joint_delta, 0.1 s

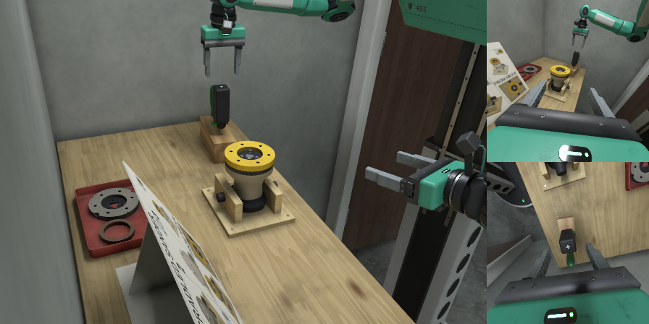R joints -41 36 42 123 51 -99 103, 234 -562 279, 0 0 -100, 94 -35 0, 72. L joints -18 25 -22 118 93 -61 97, 300 27 292, -1 -99 -17, -100 0 0, 85. Torso joints 930. Base. Camera 954 381 710, -56 -65 -52, -77 63 4

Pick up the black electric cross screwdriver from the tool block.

R502493486477483520492500 B500500500
